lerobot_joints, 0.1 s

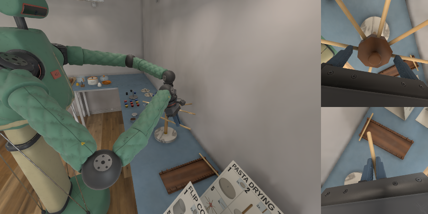R joints 56 43 -59 107 42 -102 -91, 816 -268 293, 33 -27 -90, -64 -77 0, 9. L joints 80 24 -88 91 81 -88 117, 818 -16 298, 0 0 -100, 78 -63 0, 106. Torso joints 871. Base. Camera 534 -930 789, 22 85 -48, 97 -23 3
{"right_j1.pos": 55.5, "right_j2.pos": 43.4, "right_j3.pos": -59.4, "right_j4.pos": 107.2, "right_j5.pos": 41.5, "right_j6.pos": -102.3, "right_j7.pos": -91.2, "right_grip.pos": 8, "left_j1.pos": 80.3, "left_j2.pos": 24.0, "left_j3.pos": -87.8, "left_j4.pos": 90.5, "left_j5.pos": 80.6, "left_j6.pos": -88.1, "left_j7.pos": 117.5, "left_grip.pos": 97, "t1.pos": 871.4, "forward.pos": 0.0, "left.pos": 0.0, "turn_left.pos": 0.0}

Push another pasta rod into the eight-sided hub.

{"right_j1.pos": 55.8, "right_j2.pos": 43.9, "right_j3.pos": -59.7, "right_j4.pos": 113.7, "right_j5.pos": 43.0, "right_j6.pos": -103.0, "right_j7.pos": -93.4, "right_grip.pos": 0, "left_j1.pos": 80.3, "left_j2.pos": 24.0, "left_j3.pos": -87.8, "left_j4.pos": 90.5, "left_j5.pos": 80.6, "left_j6.pos": -88.1, "left_j7.pos": 117.5, "left_grip.pos": 97, "t1.pos": 871.4, "forward.pos": 0.0, "left.pos": 0.0, "turn_left.pos": 0.0}
